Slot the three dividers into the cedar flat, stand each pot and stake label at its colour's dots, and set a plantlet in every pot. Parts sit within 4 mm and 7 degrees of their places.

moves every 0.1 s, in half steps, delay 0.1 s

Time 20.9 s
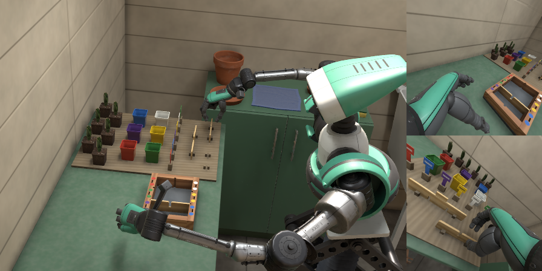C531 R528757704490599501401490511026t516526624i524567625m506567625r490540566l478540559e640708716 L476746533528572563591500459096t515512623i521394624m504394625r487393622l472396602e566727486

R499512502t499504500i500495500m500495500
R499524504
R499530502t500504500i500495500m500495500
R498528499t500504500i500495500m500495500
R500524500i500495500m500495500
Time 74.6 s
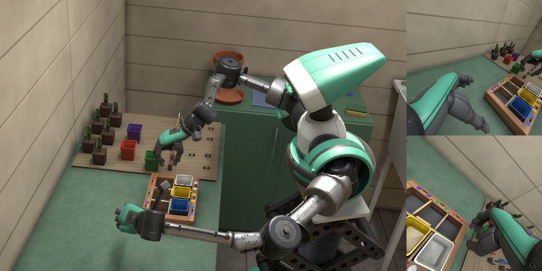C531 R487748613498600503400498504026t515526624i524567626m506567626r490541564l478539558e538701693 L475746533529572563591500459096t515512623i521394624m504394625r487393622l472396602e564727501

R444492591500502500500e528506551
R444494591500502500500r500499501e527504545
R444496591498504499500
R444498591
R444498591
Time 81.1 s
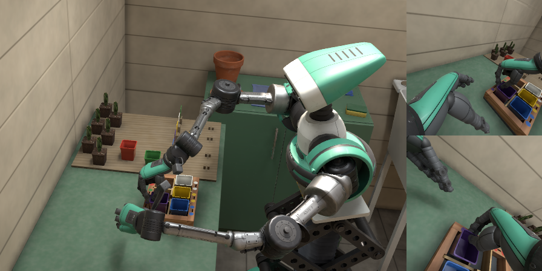C531 R477754568500600495401500510000t515538624i523551625m506552625r490542556l478542551e533705648 L475746533529572563591500459096t515512623i521394624m504394625r487393622l472396602e564727501

hold
hold
hold
hold
hold
Rt500505499i500497499m500498499
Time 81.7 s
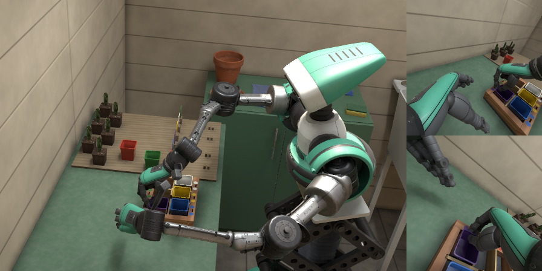C531 R477758568500600495401500511000t515538624i523552625m506552625r490542556l478542551e533706648 L475746533529572563591500459096t515512623i521394624m504394625r487393622l472396602e564727501

Rt500499500i500499500m500499500
Ri500501500m500501500
R502500501t500499500i500502500m500502500
Rt500498500i500503500m500503500
R500498500t500497500i500503500m500503500
Rt500492500i500511500m500510500r500500503l500499501
R500494500t500490500i500513500m500512500r500499504l500498505
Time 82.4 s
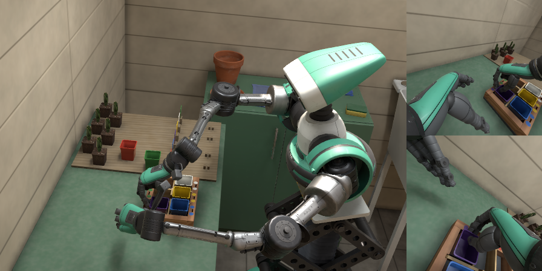C531 R477758568500600495401500511006t515534624i523555625m506556625r490542556l478542551e533706648 L475746533529572563591500459096t515512623i521394624m504394625r487393622l472396602e564727501

R500476500t500493500r500497505
R500458508r500499505l500499503e502474509
R494454538r500499505l500500502
R489462570502498501500r500501503
R485474591r500500502l501500502
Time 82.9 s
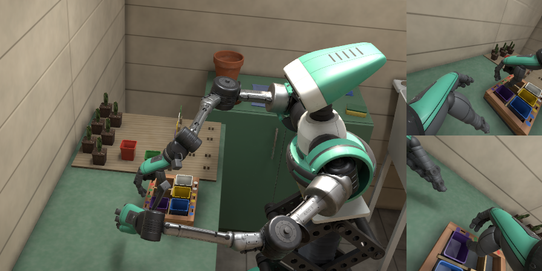C531 R476750573499600495401500511026t515526624i523567626m506567625r490540564l478539557e533702651 L475746533529572564591500459096t515512623i521394624m504394625r487393622l472396602e564727501

R483484599502498499500r500500502e499488593
R483490601502496499500r500500501l500500502e503490588
R483490599l500500502e509498589
R483494599502498499500e513500582
R483498601504498499500e518502579
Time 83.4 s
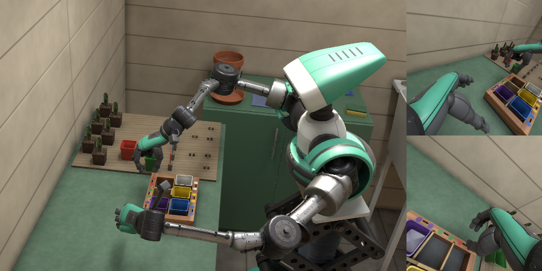C531 R472746599499600497400499508026t515526624i523567626m506567625r490540566l478539559e533700675 L475746533529572563591500459096t515512623i521394624m504394625r487393622l472396602e564727501

R483500601e522504579
R483504599502498501500e525508575
R483508599502496501500e528512572
R485512593e530508564
R489524572502498499500e523512546
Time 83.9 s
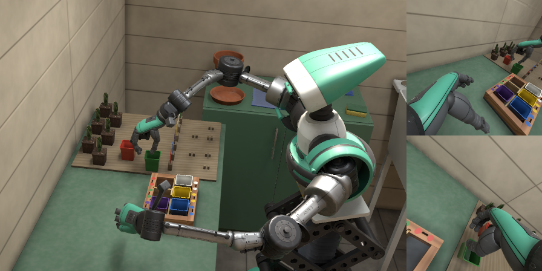C531 R467748629499600499400499506026t515526624i523567626m506567625r490540566l478539560e541702699 L475746533529572563591500459096t515512623i521394624m504394625r487393622l472396602e564727501

R494528546
R496522522
hold
hold
hold
hold
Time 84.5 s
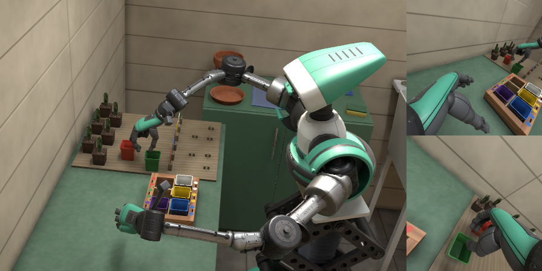C531 R466752635499600500400499505026t515526624i523567626m506567625r490540566l478539560e543704703 L475746533529572563591500459096t515512623i521394624m504394625r487393622l472396602e564727501

R502510499t500503500i500497500m500498500
R502520499t500505500i500495500m500495500
R502526499i500495500
R502524501t500504500i500494500m500495500
R502518501t500504500i500494500m500495500
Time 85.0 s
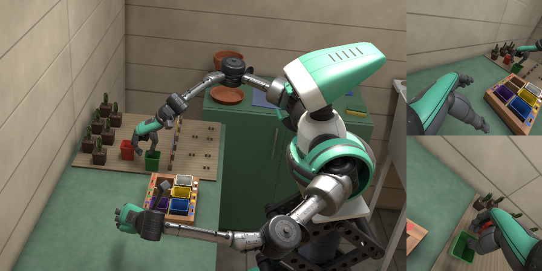C531 R467756635499600500400499505017t515530624i523563626m506563625r490540566l478539560e543706703 L475746533529572563591500459096t515512623i521394624m504394625r487393622l472396602e564727501

R502512501t500504500i500494500m500495500
R500506500t500504500i500494500m500495500
Rt500504500i500494500m500495500
Rt500504500i500494500m500495500
Rt500504500m500495500
